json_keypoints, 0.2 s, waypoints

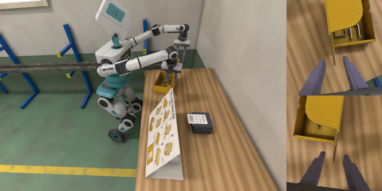R 565 -152 182, 0 25 -97, 100 -3 -1, 46. L 574 179 181, -1 -26 -97, -100 2 0, 45. Base. Camera 700 -1043 820, -29 70 -65, 94 33 -7
{"right": {"points": [564.7, -182.7, 297.6, 531.9, -151.3, 181.8, 597.5, -153.2, 181.3]}, "left": {"points": [574.7, 210.1, 296.9, 541.4, 179.8, 181.1, 606.1, 178.4, 180.9]}, "base": [0.0, 0.0, 0.000]}

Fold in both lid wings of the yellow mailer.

{"right": {"points": [564.8, -178.6, 283.5, 552.5, -147.5, 167.6, 578.1, -148.1, 167.5]}, "left": {"points": [574.3, 205.8, 282.9, 560.8, 175.1, 167.0, 585.5, 174.3, 167.0]}}
